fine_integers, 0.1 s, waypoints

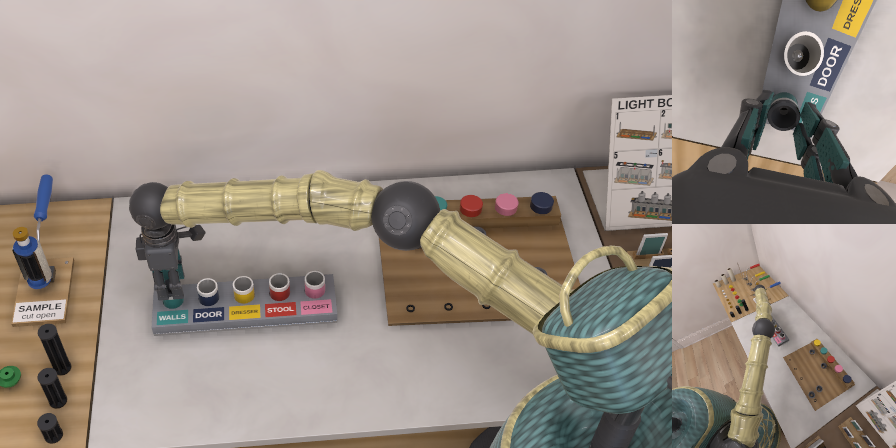R 911 243 90, 0 0 -100, -86 52 0, 39. Base. Camera -207 633 1551, 54 -39 -75, -59 -81 0
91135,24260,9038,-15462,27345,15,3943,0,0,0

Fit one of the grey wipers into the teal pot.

91149,24212,9219,-15621,27243,51,5757,48,2,7
